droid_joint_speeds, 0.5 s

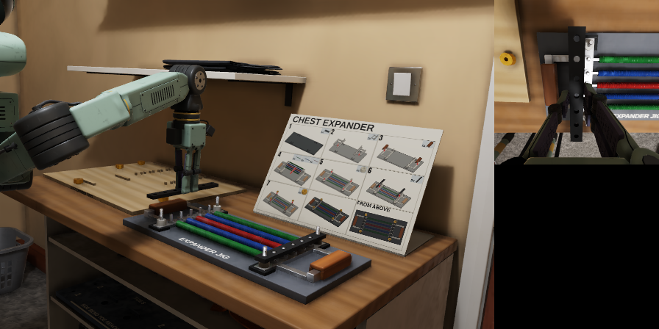R joints 103 107 -67 110 -66 104 14, 523 -291 101, 0 0 -100, -1 -100 0, 23. Torso joints 558. Base. Camera -178 -1083 354, 75 64 -19, 66 -75 5

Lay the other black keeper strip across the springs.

[0.05, 0.01, -0.07, -0.06, -0.03, -0.06, -0.13, 0.90, 0.001, 0.000, 0.000, 0.000]
